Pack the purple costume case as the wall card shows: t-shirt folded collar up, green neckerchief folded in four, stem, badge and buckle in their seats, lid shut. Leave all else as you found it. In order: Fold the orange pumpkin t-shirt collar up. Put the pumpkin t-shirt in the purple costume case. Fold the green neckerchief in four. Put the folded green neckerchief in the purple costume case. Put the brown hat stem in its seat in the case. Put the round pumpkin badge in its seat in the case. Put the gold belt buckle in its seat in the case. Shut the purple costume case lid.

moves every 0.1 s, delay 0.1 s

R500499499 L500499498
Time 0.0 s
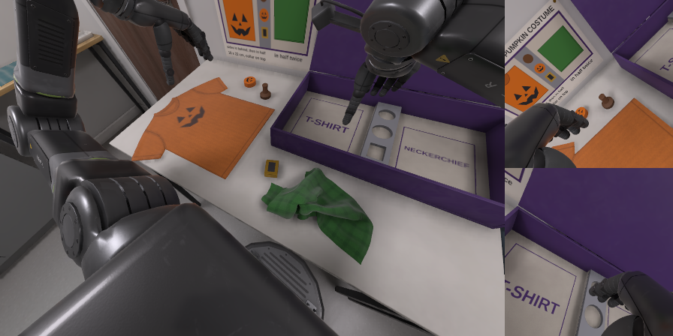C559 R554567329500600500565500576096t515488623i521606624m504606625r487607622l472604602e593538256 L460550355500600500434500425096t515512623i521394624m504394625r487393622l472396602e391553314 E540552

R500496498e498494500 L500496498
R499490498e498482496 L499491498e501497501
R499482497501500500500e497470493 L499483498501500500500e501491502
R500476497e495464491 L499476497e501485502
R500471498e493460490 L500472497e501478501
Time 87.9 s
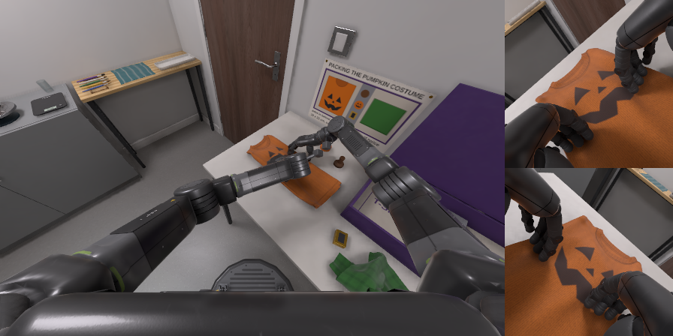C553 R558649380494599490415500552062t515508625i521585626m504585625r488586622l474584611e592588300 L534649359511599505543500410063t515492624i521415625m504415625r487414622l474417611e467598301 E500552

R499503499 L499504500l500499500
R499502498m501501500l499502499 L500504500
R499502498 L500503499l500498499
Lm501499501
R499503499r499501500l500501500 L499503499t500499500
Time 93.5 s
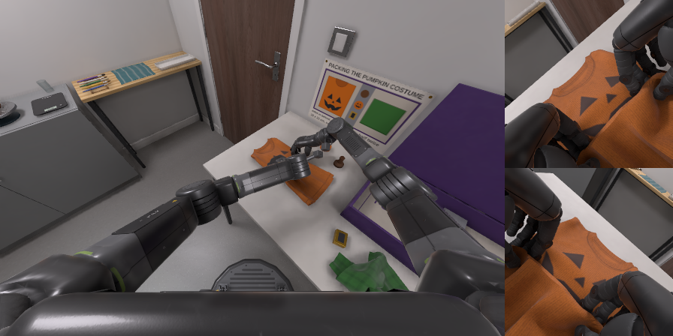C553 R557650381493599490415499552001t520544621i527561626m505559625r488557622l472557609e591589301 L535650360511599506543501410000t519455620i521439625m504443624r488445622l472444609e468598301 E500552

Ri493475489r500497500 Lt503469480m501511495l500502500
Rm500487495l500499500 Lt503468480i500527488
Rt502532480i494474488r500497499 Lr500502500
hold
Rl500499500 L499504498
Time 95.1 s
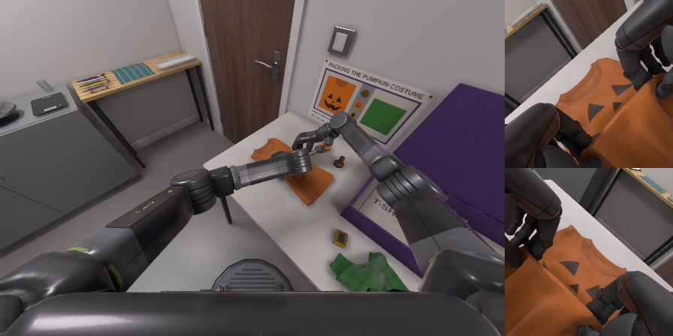C553 R557642380493599489415500552000t518545621i519562626m504557625r487553622l472555609e595586299 L534642359511599505543500410000t518454621i520439626m504443624r488448622l472446609e465590307 E500552

R499482499i500472488 L499482499i500528488e498481511
R499481499 L499482499e499484508
R499481499501500500500 L499481499l500501500e501483508
R499481499501500501500r500499500 L499482499501500501500t503467479i500528487m501511495e500482508
R499482499501500501500 L499482499e501484507
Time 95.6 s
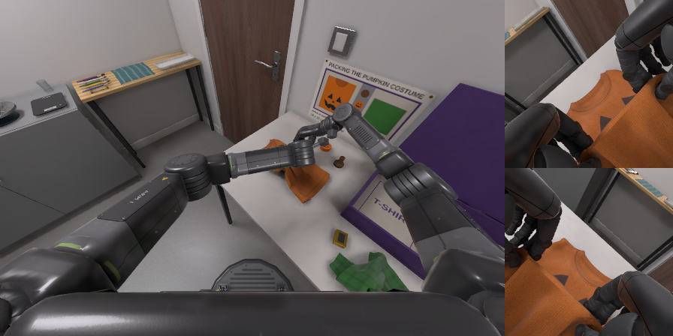C553 R557634380493599490415499552000t520545621i523562626m504558625r487553622l472555609e597583299 L534634359511599505543500410000t518455621i519440626m504444624r488448622l472446609e463581311 E500552

R499481499501500501500 L499482499501500501500
R499481499501500501500 L499481499501500501500m500512495r500501500
R499482498501500501500 L499482499
R499482499501500501500 L500482499501500501500
R499482499501500501500 L500482499501500501500t503466479m500512494l500501500e502485504
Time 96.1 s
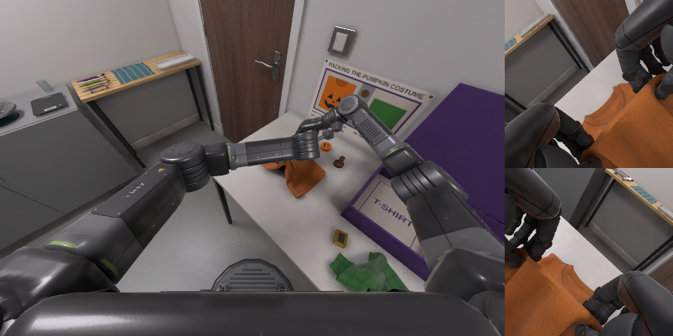C553 R557625380492599492415497552000t520545621i523562626m504558625r487552622l472555609e600581298 L534625359509599507543503410000t519455621i521440626m505444625r488449622l472446609e463576313 E500552

R499482499501500501500 L500481499501500501500i499529487e502480506
R499481498501500501500 L499481499501500501500e501481505
R499482498501500501500 L498482499501500501500t503466478r500501500
R500481499501500501500 L499482499501500501500l500501500
R499482499501500501500 L499482499501500501500m501513494
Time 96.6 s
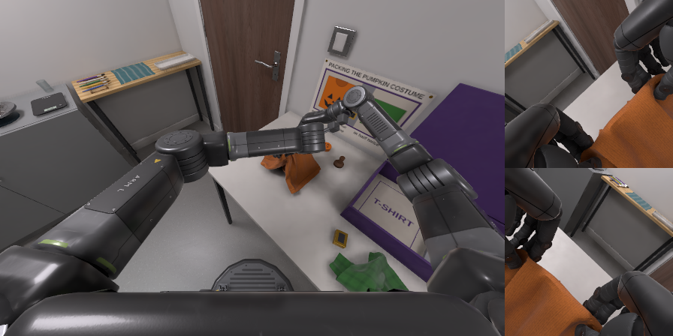C553 R557617380490599494415494552000t520546621i523562626m504558625r487552622l472555609e602578298 L534617359507599509543505410000t518454622i520439627m504444625r488449622l472447609e463569315 E500552

R499481499501500501500l500499500 L500482498501500501500
R499482499501500501500 L499482499502500501500e502484503
R499481499502500501500 L499482499t503465478i500530486e502479504
R499482499 L498481499501500501500e501481503
R499481498501500501500 L498481499501500501500e502486502
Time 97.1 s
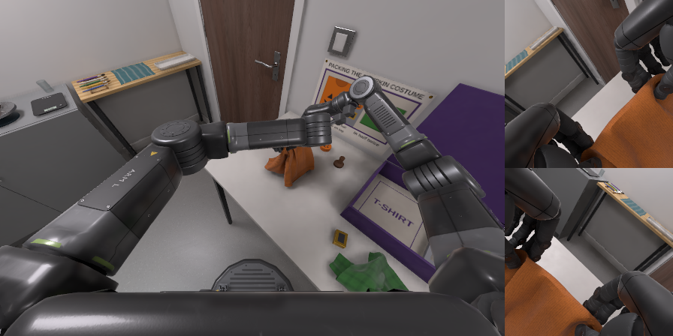C553 R557609380488599496415492552000t520546621i523563626m504558625r487552622l472554609e603576298 L534609359506599511543508410000t518454622i520439627m504444625r488450622l472448609e464562317 E500552

R499482499501500501500 L499482499501500501500
R499482499501500501500 L499482499501500501500
R499481499501500501500 L500482498501500501500e504483501
R499481498501500501500 L499481498501500501500e503479501
R499481498502500501500 L499482499501500501500e502482500
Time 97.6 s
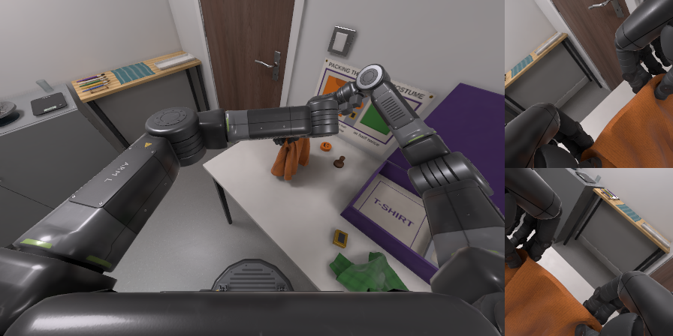C553 R557600380486599498415489552000t520546621i523563626m504558625r487552622l472554609e604573299 L534600359504599513543510410000t518454622i520439627m504444625r488450622l472448609e465554317 E500552

R499483499 L499483499501500501500e504487500
R498485499501500501500 L499485499501500501500
R498488499 L498487499501500501500
R499489499501500501500 L499489499
R499493499 L499494499
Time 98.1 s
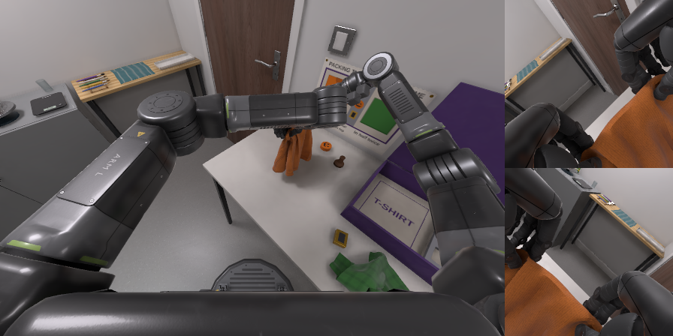C553 R557593380485599499415487552000t520546621i523563626m504558625r487552622l472554609e605571299 L534593359502599515543512410000t518454622i520439627m504444625r488450622l472448609e465549317 E500552

Ri496471487
hold
hold
hold
hold
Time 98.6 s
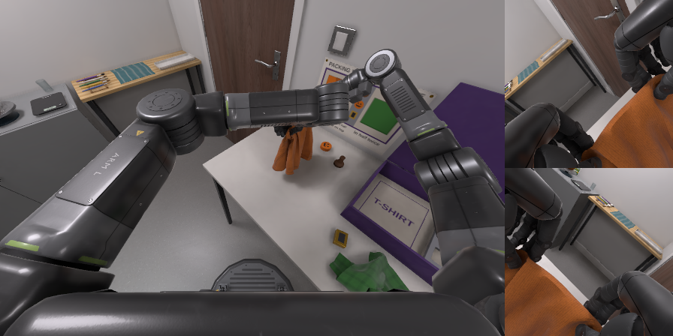C553 R557592380484599500415486552000t520546621i522563626m504557625r487552622l472554609e605571299 L534592359502599515543512410000t518454622i520439627m504444625r488450622l472448609e465549317 E500552

hold
hold
R498498498
hold
hold
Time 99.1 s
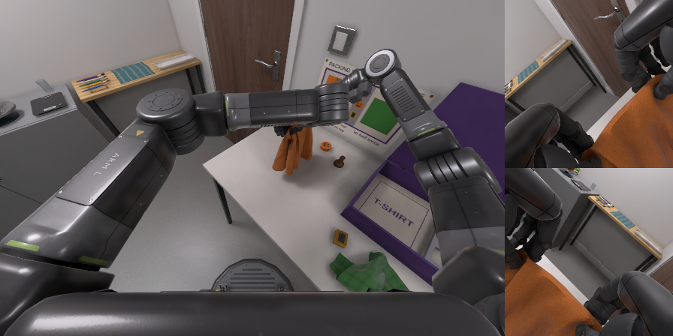C553 R557592380484599500415486552000t520546621i522563626m504557625r487552622l472554609e605571299 L534592359502599515543512410000t518454622i520439627m504444625r488450622l472448609e465549317 E500552

R499499499
hold
hold
hold
hold
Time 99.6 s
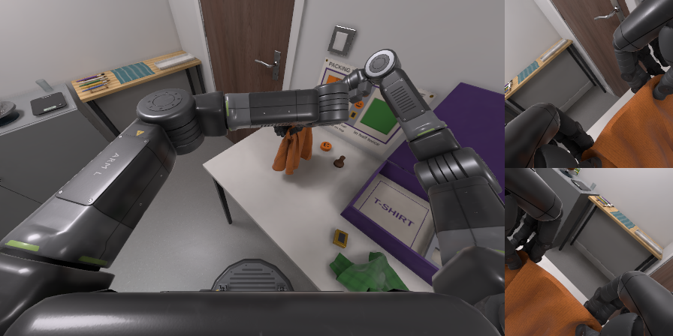C553 R557592380484599500415486552000t520546621i522563626m504557625r487552622l472554609e605571299 L534592359502599515543512410000t518454622i520439627m504444625r488450622l472448609e465549317 E500552

R498496499500501500500 L497496499501501500500
R497493498500502500500 L495493500501502501500
R496490498501504500500 L492490501501504501500
R495488497501505501500 L491488502501505501500
R494487497501506501500t502532480e506495497 L490487502501506500500e486487501
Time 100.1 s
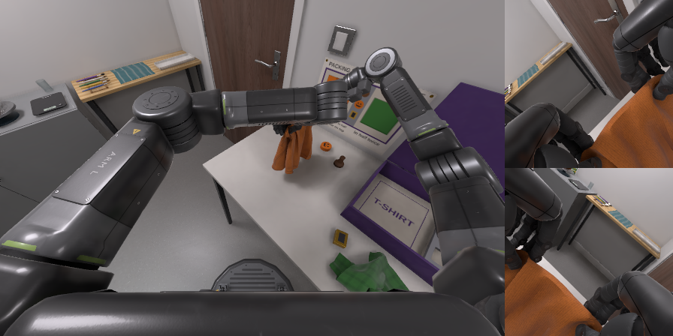C553 R556590380484599501417486555000t520546621i522563626m504557625r487552622l472554609e606570298 L532590360502599516539514409000t518454622i520439627m504444625r488450622l472448609e462548318 E500552

R493486497501506501500 L489486502501506500500e484479501
R493485497501507501500e505495497 L488485502501506501500
R492486497501507501500 L487486503501506501500
R492490497501507500500e502503500 L488489503501507501500e484494501
R492486497502506500500e503496499 L488486503501507500500
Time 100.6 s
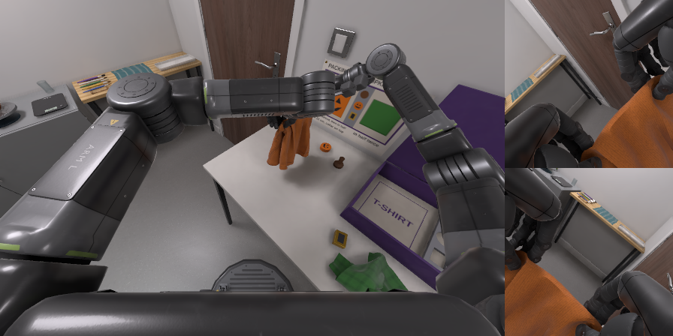C553 R553584379483598504424484563000t519546621i522563627m504558625r487552622l472554609e608569297 L527584362502599517529516406000t518454622i520439627m504444625r488450622l472448609e454542319 E500552

R492488497502506501500e503497498 L488488503501506501500
R492490497501506501500 L487491502501506501500
R491492497501507501500 L488492503501507501500
R491493497501507500500 L487493503501507500500
R490494497501507500500 L487494503501507500500
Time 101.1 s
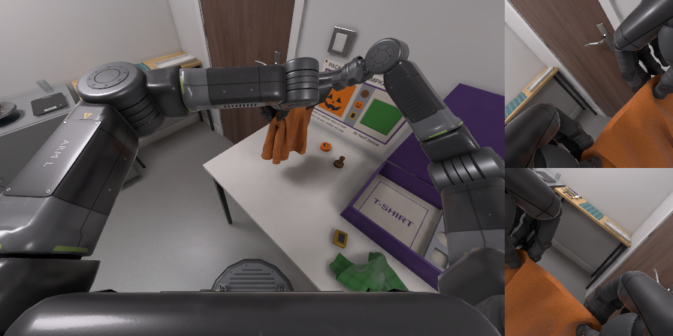C553 R549580379482598508432481571000t519546621i522563627m504558625r487552622l472554609e609568296 L522580364503598518518518403000t519454622i520439627m504444625r488450622l472448609e445539319 E500552

R491494497501506500500 L487494503501506500500
R490494497501506500500 L488494504501506500500
R491494497501507500500 L488494504501506500500e483504500
R490495497501507500500 L487495504501507500500e483506499
R490495497501507500500 L486496504501507500500
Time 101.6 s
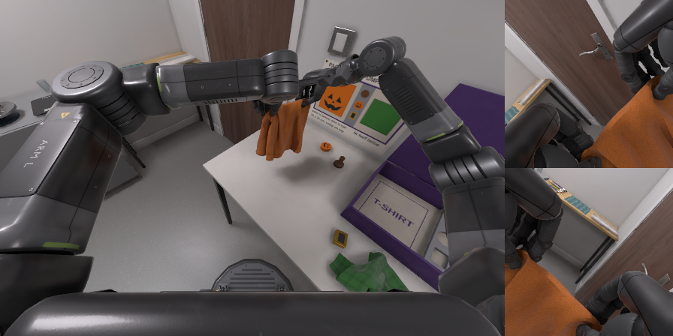C553 R545578378483598512440480578000t519546621i522563627m504558625r487552622l472554609e609567297 L517578366505598520508519402000t519454622i520439627m504444625r488450622l472448609e437540319 E500552

R489495497501507500500 L487495504501507500500
R488495497501506500500 L487495503500507500500
R489496497500506500500 L487496503500506500500
R489496497501506500500 L487496503501506500500
R488496497501507500500 L487496504501507500500
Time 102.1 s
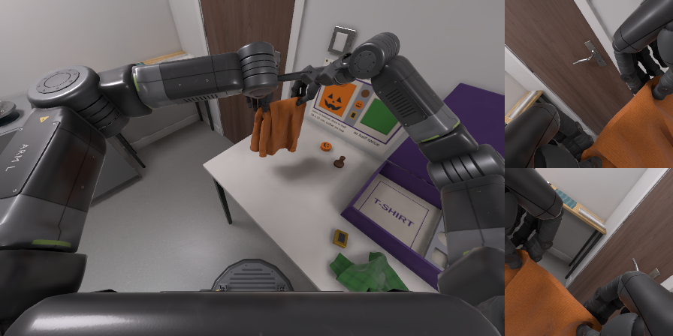C553 R541576377484598514449480583000t519546621i522563627m504558625r487552622l472554609e608567298 L511576368506598520497520402000t519454622i520439627m504445625r488450622l472448609e428540317 E500552

R488496496501507501500 L486496504501507500500
R488496497501507500500 L486496504501507500500
R488496497501507500500 L486496504501506500500
R488496497501507500500 L486496504501506500500
R488497497500506500500 L487497504501507500500
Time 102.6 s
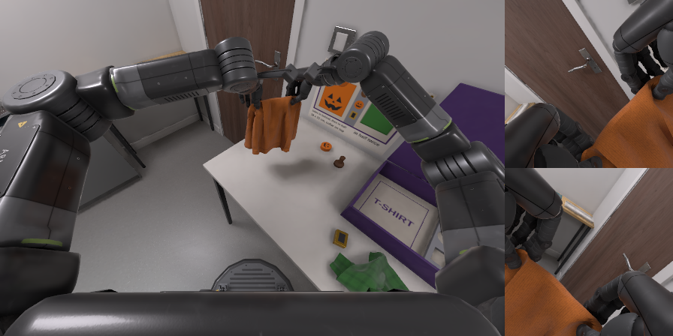C553 R535575376486597518459478589000t519546621i522563627m504558625r487552622l472554609e606567300 L505574371508598520485521403000t519454622i520439627m504445625r488450622l472448609e420542315 E500552

R488498497500506500500 L487498504501507500500
R487498497501506500500 L486498505501507500500
R487498496501506500500 L487498504500506500500e486498494
R489498497501506500500 L488498504500505500500e489498495
R491498497501505500500 L490498503501504500500
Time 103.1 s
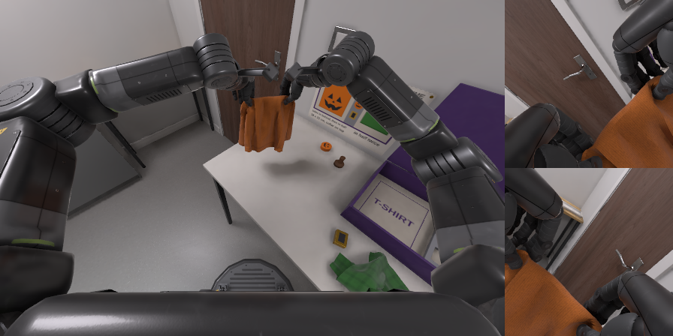C553 R530575376487597520469477592000t518546621i522563627m504558625r487552622l472554609e602567303 L499575374510597520475522406000t519454622i520439627m504445625r488450622l472448609e413542313 E500552

R493500498500504500500 L493500501501504500500
L496499500
R498499499
hold
R500499498m501486493
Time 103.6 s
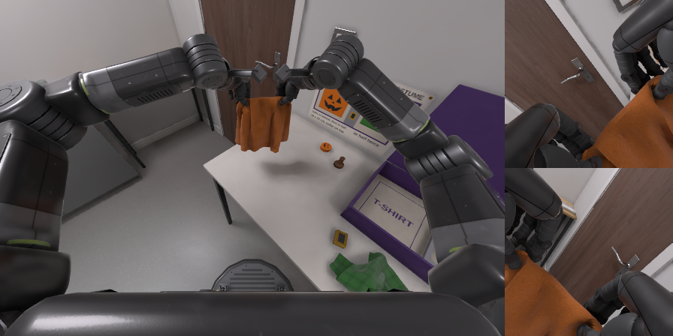C553 R528575375488597521473477593000t518546621i522563627m504558626r487552622l472554609e600567304 L497575375511597520471523407000t519454622i520439627m504445625r488450622l472448609e411543312 E500552

hold
hold
hold
R501499499
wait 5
B500500499
B499499493
